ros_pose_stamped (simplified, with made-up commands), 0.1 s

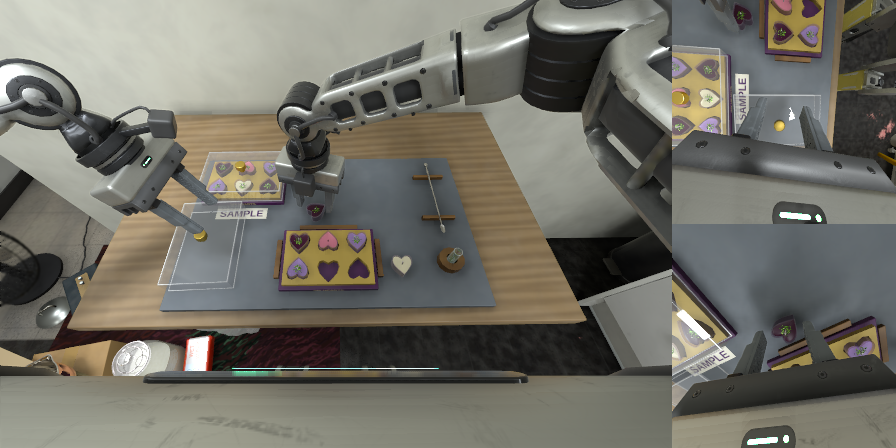R 429 44 49, 0 0 -100, -26 -97 0, 51. L 345 218 135, -7 -42 -91, -99 16 1, 46. Base. Head 0 58. Camera 109 0 478, 53 0 -85, 0 -100 0
right_pose: {position: {x: 0.4286, y: 0.0437, z: 0.0488}, orientation: {x: 0.991, y: -0.131, z: 0.001, w: 0.000}}
right_gripper: {position: 0.0513}
left_pose: {position: {x: 0.3449, y: 0.2178, z: 0.1354}, orientation: {x: 0.633, y: -0.743, z: 0.137, w: 0.167}}
left_gripper: {position: 0.0463}
base: {forward: 0.0000, left: 0.0000, turn_left: 0.000}
head: {pan: -0.001, tilt: 1.013}

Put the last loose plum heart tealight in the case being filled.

right_pose: {position: {x: 0.4276, y: 0.0447, z: 0.0378}, orientation: {x: 0.993, y: -0.122, z: 0.001, w: 0.000}}
